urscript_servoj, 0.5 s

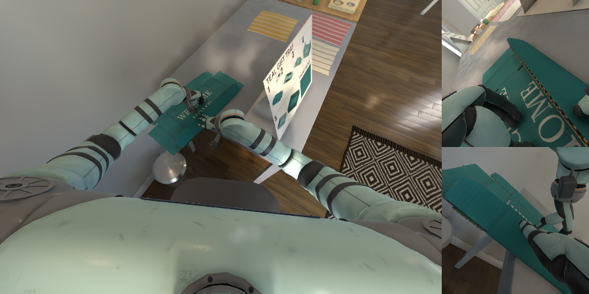R joints 34 11 -52 98 42 -83 46, 393 75 833, 0 1 -100, 71 71 0, 26, tips 47 87 63, 22 121 81, 1 129 86. L joints 34 33 -35 85 55 -65 28, 538 166 815, 0 0 -100, -89 45 0, 31, tips 12 -17 105, 18 -61 106, 3 -61 106. Torso joints 296. Base. Head 6 63. Camera 87 6 1400, 39 5 -92, 10 -100 -1
servoj([0.5942, 0.1906, -0.9141, 1.7143, 0.7249, -1.4412, 0.7992]) # right
rq_move(174) # right
set_thumb([0.047, 0.087, 0.063]) # right
set_index([0.022, 0.121, 0.081]) # right
set_middle([0.001, 0.129, 0.086]) # right
servoj([0.5934, 0.5779, -0.6084, 1.4849, 0.9617, -1.1283, 0.4850]) # left
rq_move(156) # left
set_thumb([0.012, -0.017, 0.105]) # left
set_index([0.018, -0.061, 0.106]) # left
set_middle([0.003, -0.061, 0.106]) # left
set_torso([0.296])
set_base([0.000, 0.000, 0.0000])
set_head([0.0992, 1.0996])

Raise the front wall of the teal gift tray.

servoj([0.6035, 0.1895, -0.9169, 1.7021, 0.7299, -1.4318, 0.7964]) # right
rq_move(166) # right
set_middle([0.005, 0.135, 0.076]) # right
servoj([0.5883, 0.5698, -0.6147, 1.4638, 0.9516, -1.1054, 0.4686]) # left
rq_move(167) # left
set_thumb([0.014, -0.021, 0.104]) # left
set_index([0.018, -0.061, 0.105]) # left
set_middle([0.003, -0.061, 0.105]) # left
set_base([0.000, 0.000, 0.0001])
